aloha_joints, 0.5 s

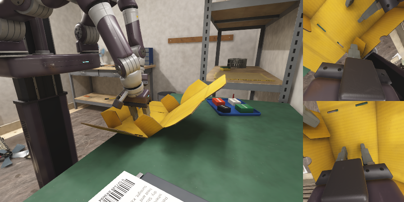R joints -14 67 2 85 -135 -29 60, 497 -2 879, -2 35 -94, 100 5 0, 43. L joints -5 38 29 103 -91 -18 49, 422 84 915, 12 -33 -94, -77 -63 12, 0. Torso joints 808. Base. Camera 796 -506 1126, -43 85 -29, 90 44 -2
[-0.094, 0.669, 0.504, 1.804, -1.592, -0.323, 0.848, 0.00, -0.241, 1.167, 0.041, 1.491, -2.352, -0.507, 1.048, 0.46, 0.808, 0.000, 0.000, 0.000]

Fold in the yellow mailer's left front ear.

[-0.114, 0.660, 0.533, 1.794, -1.546, -0.320, 0.821, 0.00, -0.241, 1.187, 0.044, 1.477, -2.343, -0.506, 1.040, 0.47, 0.808, 0.000, 0.000, 0.000]
